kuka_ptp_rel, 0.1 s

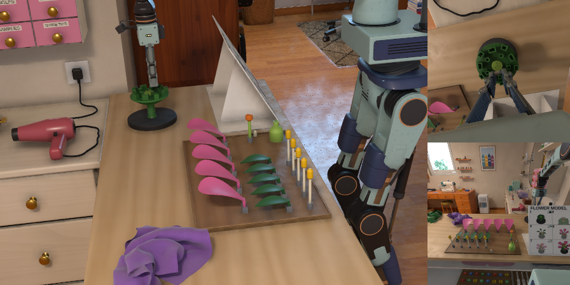R joints 7 69 -2 45 2 67 -13, 706 -89 923, 0 0 -100, 8 -100 0, 17. Torso joints 439. Base. Camera 650 1708 1527, -6 -90 -42, -99 10 -7

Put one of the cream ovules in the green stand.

PTP_REL {A1 -0.18, A2 -0.59, A3 -0.01, A4 0.36, A5 0.00, A6 0.22, A7 0.17}
GRIP(12.3)
